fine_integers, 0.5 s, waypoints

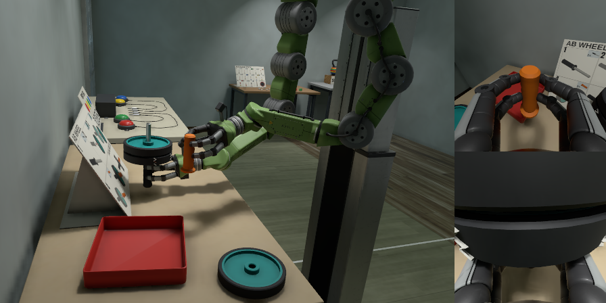R 612 -126 83, 99 -3 -12, -3 -100 0, 23, tips 19 -19 146, 18 19 146, -18 20 146, -18 -20 146. L 523 106 235, 89 37 -25, 39 -92 0, 22, tips 19 18 146, 18 -20 146, -18 -19 145, -18 18 145. Base. Camera 737 1020 536, -32 -90 -31, -95 31 7
61174,-12567,8302,23351,-361,20674,2258,1856,-1916,14582,1842,1942,14611,-1842,2007,14587,-1842,-1957,14574,52348,10565,23521,-22681,-4570,-17511,2216,1873,1801,14576,1842,-2015,14582,-1842,-1907,14526,-1842,1790,14466,0,0,0

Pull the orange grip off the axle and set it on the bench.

61157,-12558,8403,23343,-368,20684,793,1857,1204,12881,1842,-2547,11523,-1842,-2379,11804,-1842,2350,12005,49402,18634,12469,-21702,-6382,-16319,748,1843,-1293,12858,1842,2304,11940,-1842,2322,11926,-1842,-2118,12163,5,-17,-2
